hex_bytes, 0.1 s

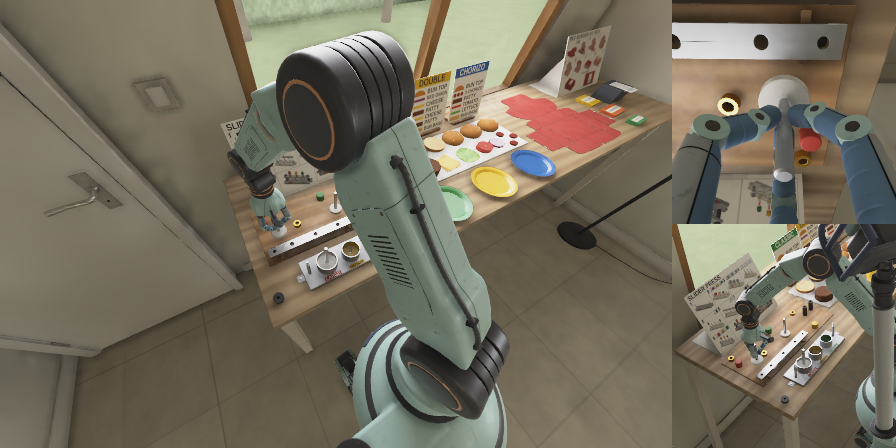R -189 578 409, 0 100 0, -100 0 4, 7, tips 0 -11 146, 10 6 146, -10 6 146. Base. Head -30 55. Camera 670, 0 82 58, 100 0 0

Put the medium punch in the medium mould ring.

8347217997FD80B801FFF800800800800800800800800800800800800800800
